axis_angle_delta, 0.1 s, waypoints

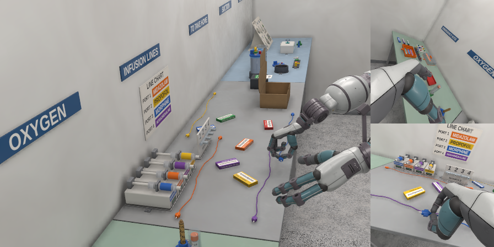R 619 -441 63, 13 30 -94, 96 -29 4, 0, tips 24 46 133, 28 66 136, 9 55 81. L 638 267 381, 75 -49 -44, -46 -87 18, 119, tips 21 13 152, 30 -130 154, 6 -130 154. Base. Camera 733 1191 907, 16 -91 -38, -99 -14 -7

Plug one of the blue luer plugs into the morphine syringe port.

right position: 3.2 5.5 9.0; rotation: 0.56 -0.18 -0.81 21.0; thumb: 0.1 0.4 -0.2; index: 0.0 -0.3 -0.2; middle: 0.0 0.0 0.2
left position: 0.0 0.0 0.0; rotation: 0.65 0.70 0.30 0.1
base: -0.1 -0.1 0.0
